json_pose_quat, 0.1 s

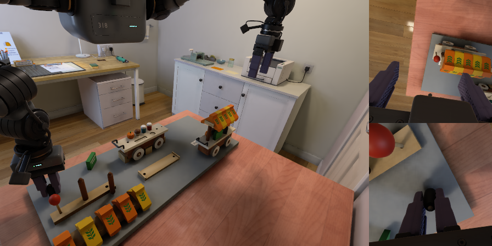R 373 -417 46, 0 0 -100, -35 -94 0, 18. L 604 238 331, 0 0 -100, 0 -100 0, 94. Base. Camera 839 -454 486, -54 67 -51, 74 66 9
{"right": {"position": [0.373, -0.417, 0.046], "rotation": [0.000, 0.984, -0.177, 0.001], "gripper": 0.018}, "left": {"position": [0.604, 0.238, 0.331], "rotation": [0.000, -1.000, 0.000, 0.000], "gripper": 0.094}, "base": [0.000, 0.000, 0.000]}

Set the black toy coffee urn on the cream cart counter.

{"right": {"gripper": 0.000}}
